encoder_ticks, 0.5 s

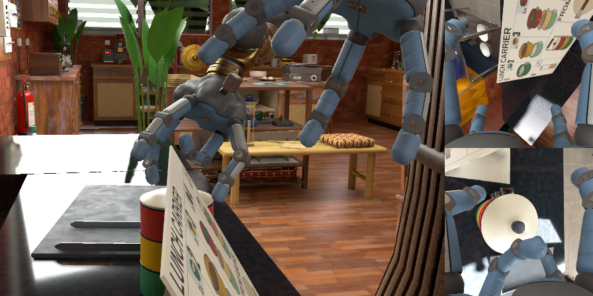R joints -16 36 -65 78 14 -65 118, 547 396 189, 37 42 -83, 80 -59 6, 108, tips 0 -79 180, 109 0 179, 0 49 181, 26 0 113. L joints 106 108 -136 127 14 -30 136, 413 703 355, 54 29 -79, -27 -83 -49, 195, tips 0 110 179, 110 0 179, 0 -110 179, -110 0 179. Torso joints 603. Camera 509 1239 404, -3 -98 -19, -100 3 2
1867,2460,1307,2934,2210,1311,3385,108,0,-79,180,109,0,179,0,49,181,26,0,113,3257,3277,503,3490,2206,1702,3600,195,0,110,179,110,0,179,0,-110,179,-110,0,179,603

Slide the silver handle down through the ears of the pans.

1913,2436,1302,2996,2186,1276,3390,135,0,-82,179,109,0,179,0,74,181,26,0,113,3258,3278,503,3492,2207,1701,3600,195,0,110,179,110,0,179,0,-110,179,-110,0,179,602
